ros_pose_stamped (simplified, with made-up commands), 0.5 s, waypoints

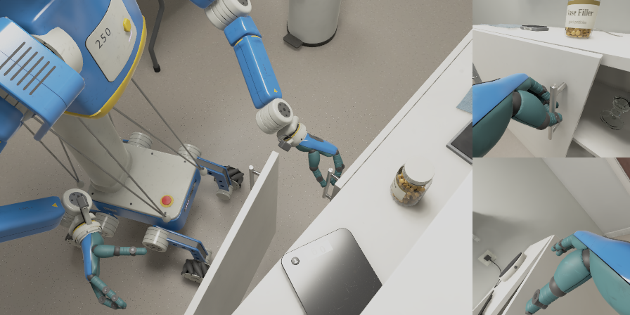R 277 -431 877, 100 -4 -5, -4 -100 -3, 96, tips 15 -12 123, 21 106 124, 4 106 125. L 635 -41 754, 33 -59 -73, -87 -49 0, 11, tips 15 -37 124, 21 -62 125, 4 -63 125. Base. Camera 628 -607 1927, -18 43 -88, 96 29 -6
right_pose: {position: {x: 0.2765, y: -0.4314, z: 0.8770}, orientation: {x: 0.724, y: -0.022, z: 0.690, w: 0.004}}
right_gripper: {position: 0.0960}
right_thumb: {thumb_x: 0.0150, thumb_y: -0.0120, thumb_z: 0.1231}
right_index: {index_x: 0.0212, index_y: 0.1056, index_z: 0.1243}
right_middle: {middle_x: 0.0040, middle_y: 0.1063, middle_z: 0.1253}
left_pose: {position: {x: 0.6354, y: -0.0411, z: 0.7541}, orientation: {x: 0.804, y: -0.470, z: 0.315, w: 0.186}}
left_gripper: {position: 0.0105}
left_thumb: {thumb_x: 0.0152, thumb_y: -0.0373, thumb_z: 0.1245}
left_index: {index_x: 0.0211, index_y: -0.0623, index_z: 0.1255}
left_middle: {middle_x: 0.0042, middle_y: -0.0633, middle_z: 0.1254}
base: {forward: 0.0000, left: 0.0000, turn_left: 0.000}

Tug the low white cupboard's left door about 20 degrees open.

right_pose: {position: {x: 0.2768, y: -0.4313, z: 0.8770}, orientation: {x: 0.723, y: -0.022, z: 0.690, w: 0.004}}
left_pose: {position: {x: 0.6353, y: -0.0411, z: 0.7539}, orientation: {x: 0.804, y: -0.469, z: 0.315, w: 0.186}}
left_gripper: {position: 0.0000}
left_thumb: {thumb_x: 0.0171, thumb_y: -0.0573, thumb_z: 0.1168}
left_index: {index_x: 0.0201, index_y: -0.0494, index_z: 0.1209}
left_middle: {middle_x: 0.0042, middle_y: -0.0565, middle_z: 0.1225}
base: {forward: -0.0001, left: 0.0001, turn_left: 0.000}
